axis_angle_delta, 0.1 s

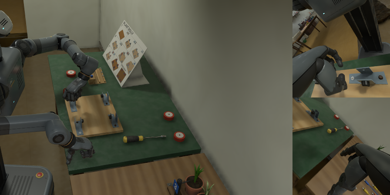R 492 -372 943, 1 0 -100, 87 50 0, 70, tips 17 -13 122, 29 105 124, 6 44 75, -13 40 66. L 385 96 894, 1 0 -100, 70 71 0, 8, tips 17 -29 108, 25 -64 109, 6 -43 74, -13 -40 67. Base. Camera 644 -1416 2022, 7 81 -58, 100 -2 9

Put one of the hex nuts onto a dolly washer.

right position: 1.7 -1.9 -1.4; rotation: -0.02 0.01 1.00 1.3; gripper: 4.9; thumb: 0.0 1.7 -0.1; index: -0.1 -1.1 0.1; middle: 0.0 0.0 0.0; ring: 0.0 0.0 0.0
left position: 0.0 0.0 0.0; gripper: 0.8; thumb: 0.0 0.0 0.0; index: 0.0 0.0 0.0; middle: 0.0 0.0 0.0; ring: 0.0 0.0 0.0
base: 0.0 0.0 0.0
